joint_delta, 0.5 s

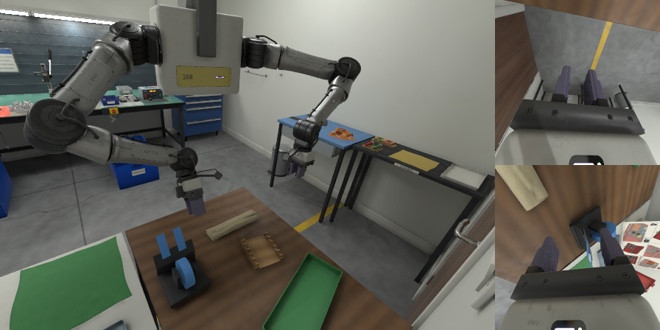R joints 61 36 -120 119 6 -74 22, 378 -132 146, 57 6 -82, 82 1 57, 70. L joints 83 56 -124 119 64 -59 -10, 379 279 209, 0 0 -100, -99 -14 0, 25. Torso joints 569. Base. Camera 938 -286 644, -75 45 -48, 47 88 8

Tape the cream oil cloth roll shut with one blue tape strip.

R529625466512422625419500 L500500500500499500500500 B500500500
